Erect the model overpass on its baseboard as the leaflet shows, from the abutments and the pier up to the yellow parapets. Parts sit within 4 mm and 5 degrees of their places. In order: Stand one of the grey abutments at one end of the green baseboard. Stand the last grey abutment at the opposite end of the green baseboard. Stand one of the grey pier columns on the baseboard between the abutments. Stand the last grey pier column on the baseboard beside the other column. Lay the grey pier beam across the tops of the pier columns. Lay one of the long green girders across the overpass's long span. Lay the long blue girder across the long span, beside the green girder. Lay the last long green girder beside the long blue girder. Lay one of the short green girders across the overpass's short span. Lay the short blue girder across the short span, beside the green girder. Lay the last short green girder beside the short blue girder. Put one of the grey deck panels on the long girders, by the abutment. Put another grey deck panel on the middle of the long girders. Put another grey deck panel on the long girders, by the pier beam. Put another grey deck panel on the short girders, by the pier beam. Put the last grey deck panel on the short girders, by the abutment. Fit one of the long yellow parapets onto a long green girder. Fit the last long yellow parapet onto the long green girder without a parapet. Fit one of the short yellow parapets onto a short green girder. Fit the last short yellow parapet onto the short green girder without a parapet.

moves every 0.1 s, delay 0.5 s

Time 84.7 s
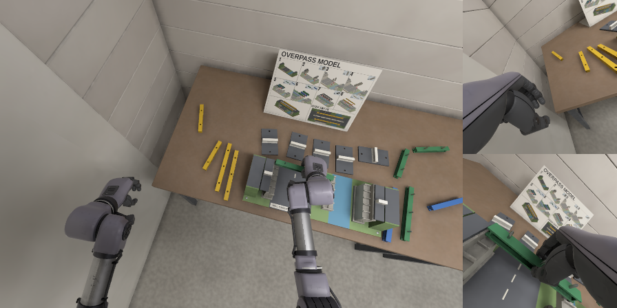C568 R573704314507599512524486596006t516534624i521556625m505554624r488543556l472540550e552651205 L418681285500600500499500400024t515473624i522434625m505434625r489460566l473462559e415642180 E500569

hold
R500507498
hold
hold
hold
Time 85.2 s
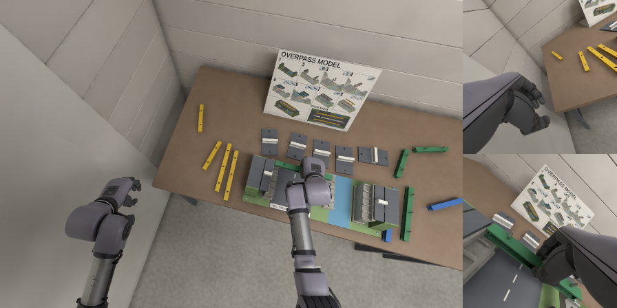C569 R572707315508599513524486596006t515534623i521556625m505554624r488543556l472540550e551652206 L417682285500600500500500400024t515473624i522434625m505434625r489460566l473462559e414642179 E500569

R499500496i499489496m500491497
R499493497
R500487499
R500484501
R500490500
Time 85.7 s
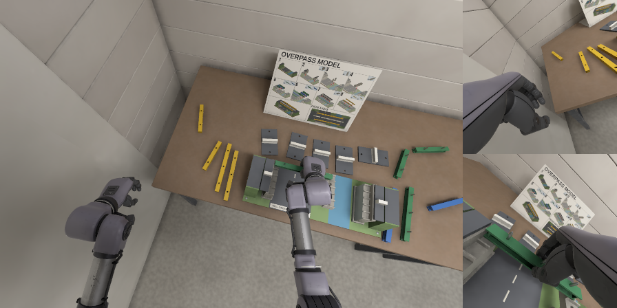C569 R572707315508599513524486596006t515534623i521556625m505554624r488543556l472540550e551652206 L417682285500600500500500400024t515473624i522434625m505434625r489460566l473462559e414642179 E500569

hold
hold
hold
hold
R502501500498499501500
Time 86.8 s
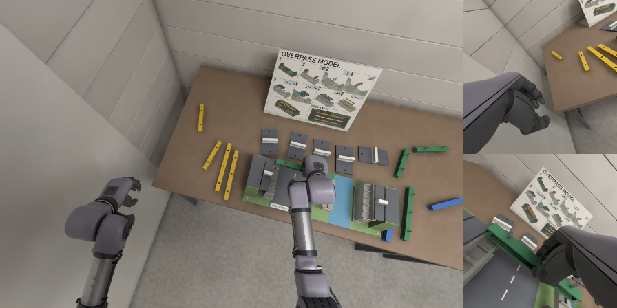C568 R573701314507599512524487596006t515533624i521556625m505553624r488543556l472540550e552651205 L418681285500600500499500400024t515473624i522434625m505434625r489460566l473462559e415642180 E500569

R499507501
R500508500
R500507500
R500505499
hold
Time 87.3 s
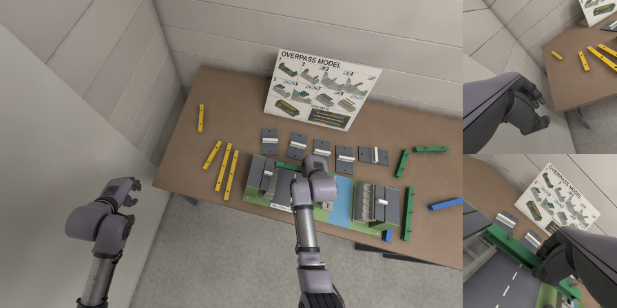C568 R573704314505600507521492597006t515533624i521555625m505553624r488543556l472540550e554651207 L418681285500600500499500400024t515473624i522434625m505434625r489460566l473462559e415642180 E500569

hold
hold
hold
R500502500t500510497i500494498m500497499
Rt500499500i500499500m500499500
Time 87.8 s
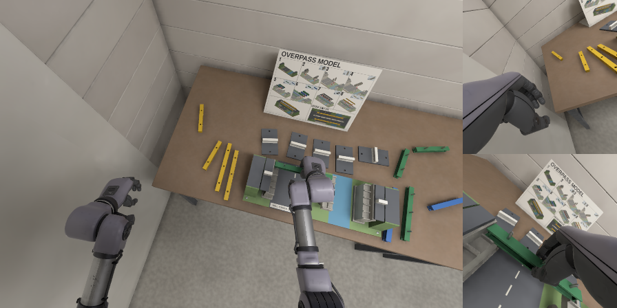C568 R573708314505600507521492597006t515533624i521556625m505553624r488543556l472540550e553651208 L418681285500600500499500400024t515473624i522434625m505434625r489460566l473462559e415642180 E500569

Ri500501500m500501500
R500503499
Rt500500499i500501500m500502500
R499502499t500499500i500501500
R499501500t500495500i501506500m500507501
R500498500t500490501i501512500m500516502r500498505l500499504
R500489500t500485500i501514500m500522501r500499505
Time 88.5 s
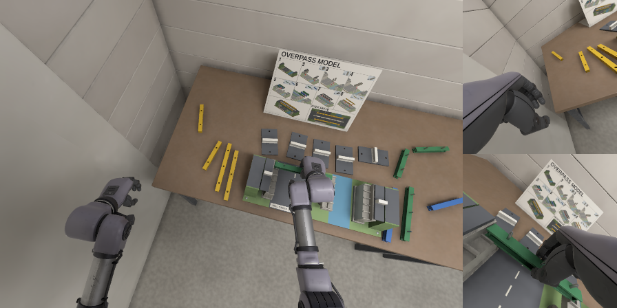C569 R572708314505600507521492598009t515531624i521556625m505553624r488543556l472540550e553652208 L416682284500600500500500400024t515473624i522434625m505434625r489460566l473462559e414642179 E500569

R501479499500501499500t500490500i501511500m500519500r500499505l500499504
R507472494499508498500t500496500m500507500r500499505l500499504
R514470487498515497500t500502500m500500501r500499505l500499504
R523479480497518496500m500497501r500499504l500499504
R529490475497518495500l500499503
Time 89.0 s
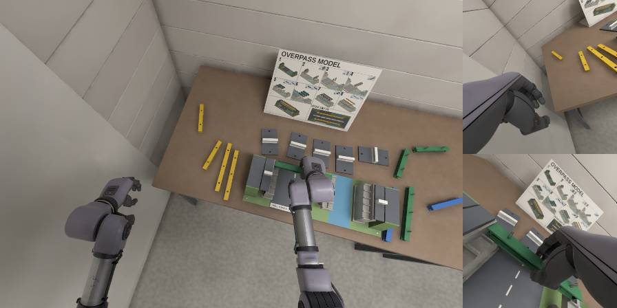C568 R573707314505600507521492597024t515525624i522565625m505564625r488542558l472540552e553651208 L418681285500600500499500400024t515473624i522434625m505434625r489460566l473462559e415642180 E500569

R533496472497519495500
R533498472496519496500
R534498472496519496500r500500501
R535498472496519496500
R535499471495519496500
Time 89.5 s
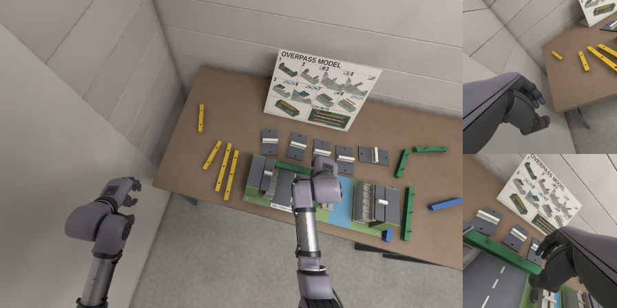C568 R581694307511599502541493591039t515520624i523573625m505574625r489541565l473538558e553651205 L418681285500600500499500400024t515473624i522434625m505434625r489460566l473462559e414642180 E500569

R534499472495519496500
R534498472495519497500
R534498472494519497500
R535498472494520498500
R535499472494519498500
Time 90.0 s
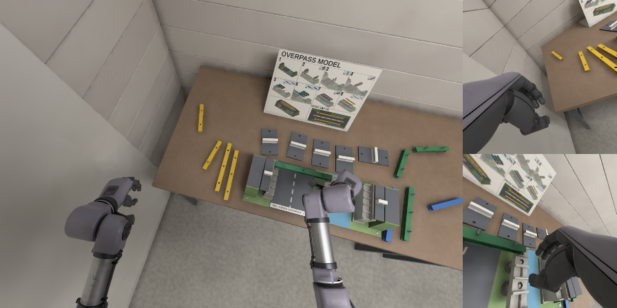C568 R599693291517598491569495572038t515520624i523573625m505574625r489540566l473538560e562651198 L418681285500600500499500400024t515473624i522434625m505434625r489460566l473462559e414641180 E500569

R536499471494519498500
R536498471494519499500
R535498473494519499500
R536498472494519499500
R535498472494519500500
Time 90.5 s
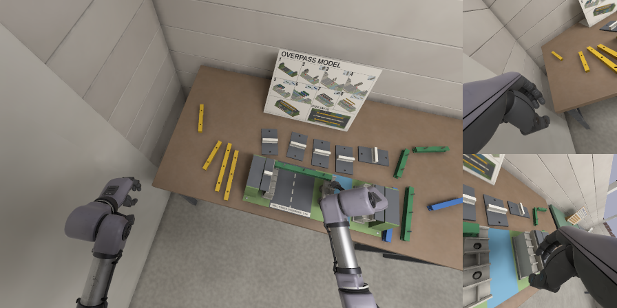C568 R617692276515596476590496543038t515520624i523573625m505574625r489540566l473538560e577648195 L418681285500600500499500400024t515473624i522434625m505434625r489460566l473462559e414641180 E500569

R536498471494519501500
R536498472495519501500
R535499472495519501500
R536501471494519502500
R534503473495518502500
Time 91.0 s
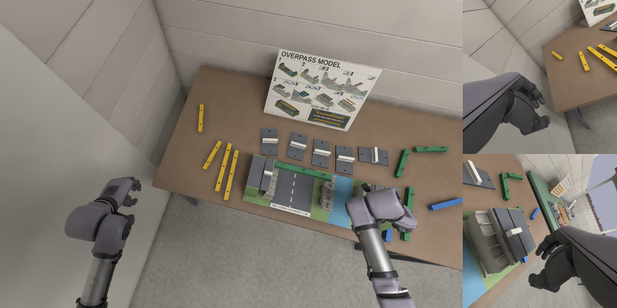C568 R634691261507593464599498514038t515520624i523573625m505574625r489540566l473538560e596640194 L418681285500600500499500400024t515473624i522434625m505434625r489460566l473462559e414641180 E500569

R526508480496515501500
R516512488497511501500
R506510494498506501500
hold
hold
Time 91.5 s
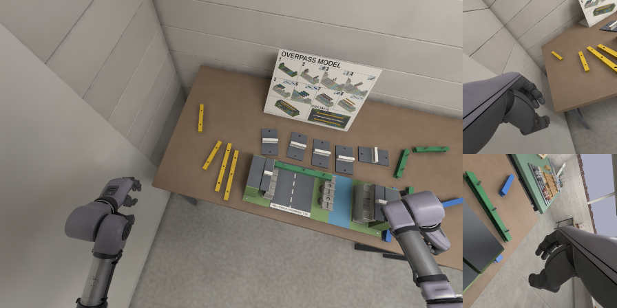C568 R654691244488588455597500475038t515520624i523573625m505574625r489540566l473538560e614627194 L418681285500600500499500400024t515473624i522434625m505434625r489460566l473462559e414641180 E500569

hold
hold
B507497500
B519494500
B533490500
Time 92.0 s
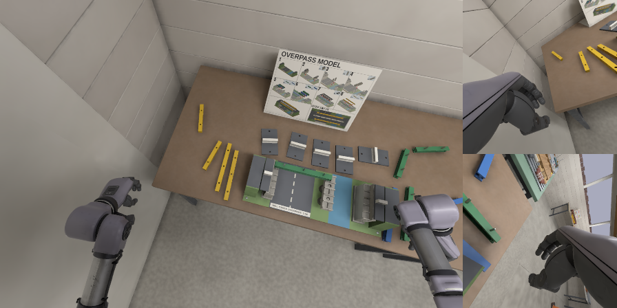C568 R660695239481587454592500461038t515520624i523573625m505574625r489540566l473538560e616625198 L418681285500600500499500400024t515473624i522434625m505434625r489460566l473462559e415642180 E500569

B545487500
B553485500
B557484499
B558483499
B556484500
